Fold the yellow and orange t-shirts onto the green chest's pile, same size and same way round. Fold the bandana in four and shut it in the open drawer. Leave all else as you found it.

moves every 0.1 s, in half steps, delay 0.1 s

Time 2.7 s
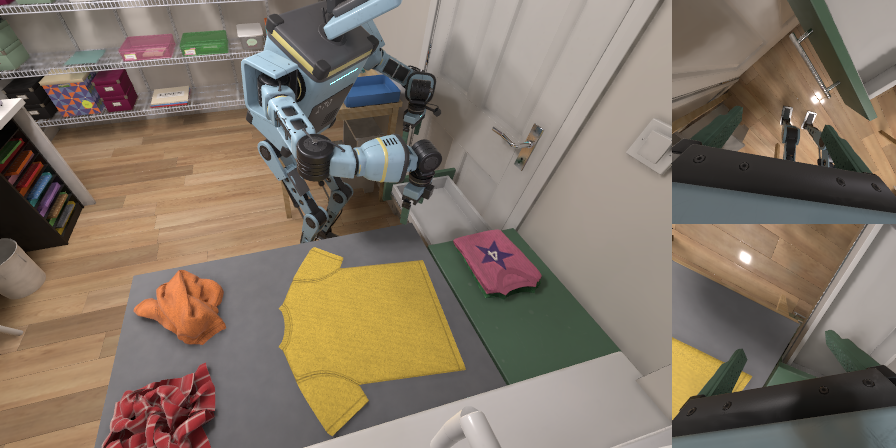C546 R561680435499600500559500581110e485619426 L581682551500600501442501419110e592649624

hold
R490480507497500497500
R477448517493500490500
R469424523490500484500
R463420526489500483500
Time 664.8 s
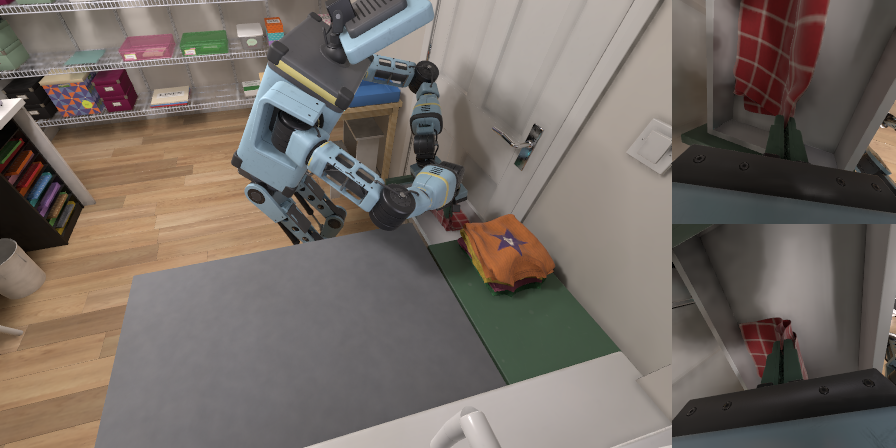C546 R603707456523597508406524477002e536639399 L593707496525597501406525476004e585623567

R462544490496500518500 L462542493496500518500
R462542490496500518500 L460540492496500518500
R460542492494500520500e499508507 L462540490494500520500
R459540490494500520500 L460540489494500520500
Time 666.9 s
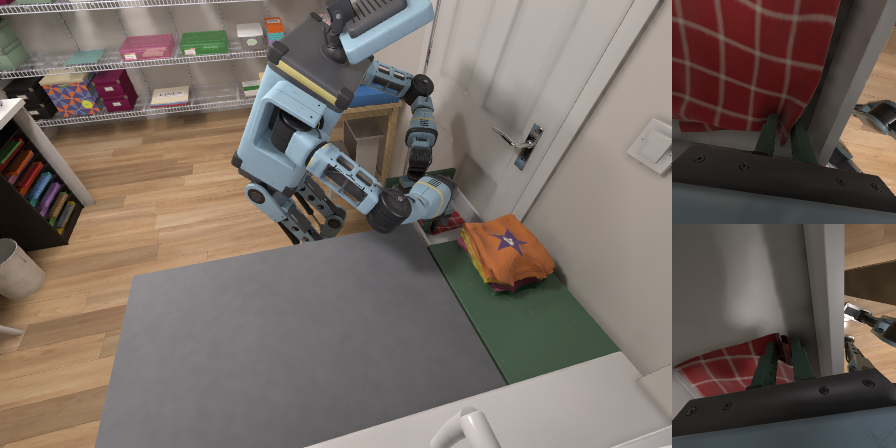C546 R588722453499600502403500475019e534645402 L578721493501600496403500476020e582635565

R496492499 L499492499
R496472499 L497474500
R496450499 L499454501e509470508
R496440499 L500446500e510464507
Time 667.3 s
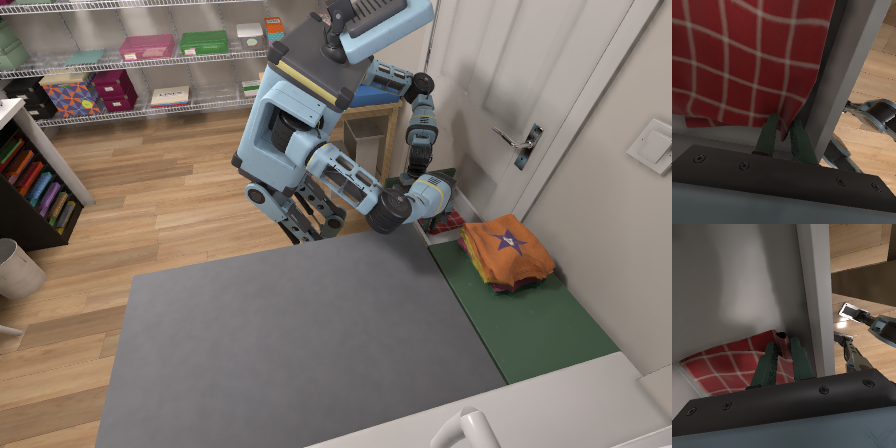C546 R587716452499600502403500475019e534642399 L578716493501600496403500476020e583632566

R494442500499500501503 L499448501e509468508
R496442499 L499450504e506472511
R494442500500500500500 L500450506e506470514
R496442501 L500452506
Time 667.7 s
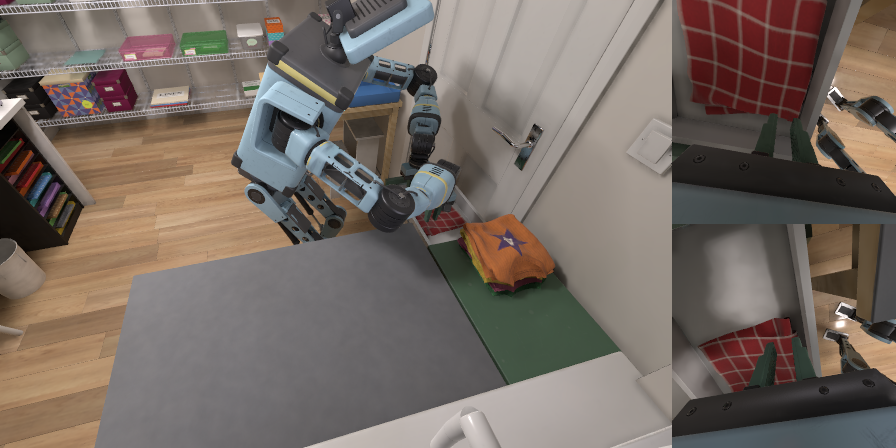C546 R586705452499600502403499475022e534638396 L578706494501600496403500476020e585627568

R493444501500500500504 L500454508
R493440501 L501456513
R492442500500498500503 L501460513
R486444500501494499500 L501464516497500500500
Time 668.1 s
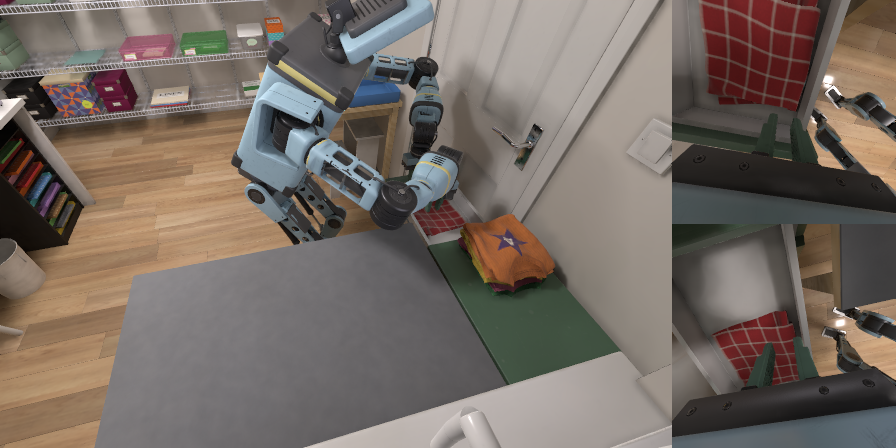C546 R585692453500600502403500475029e535632394 L578696495501600495403500476020e585621571

R482446499501490496503 L500466520494500500500
R475448494501488496500e487470473 L500470523493500499500
R469452492501488496500 L502472527
R463458489501488496500 L502476530496500499500
